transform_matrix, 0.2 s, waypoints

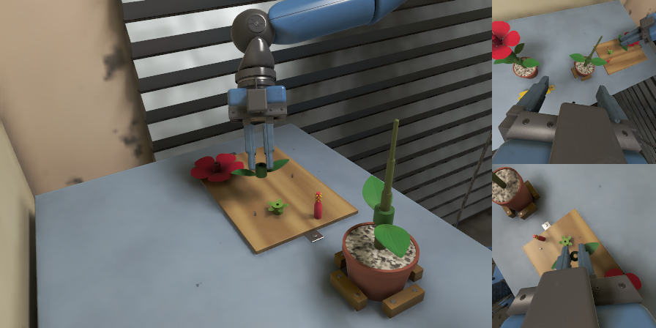R 604 -294 86, 35 43 -83, 78 -63 0, 18. L 537 91 258, 51 -48 -72, -69 -73 0, 94. Base. Camera 958 144 411, -51 -70 -50, -78 63 -7
right matrix: 0.523 0.776 0.352 0.604 0.646 -0.631 0.431 -0.294 0.556 0.002 -0.831 0.086; gripper: 0.018
left matrix: 0.520 -0.688 0.506 0.537 -0.495 -0.725 -0.479 0.091 0.697 -0.001 -0.718 0.258; gripper: 0.094
base: 0.000 0.000 0.000

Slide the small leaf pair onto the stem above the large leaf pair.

right matrix: 0.610 0.674 0.416 0.606 0.557 -0.738 0.380 -0.263 0.563 0.000 -0.826 0.127; gripper: 0.014
left matrix: 0.520 -0.688 0.506 0.536 -0.494 -0.725 -0.479 0.091 0.697 -0.001 -0.717 0.258
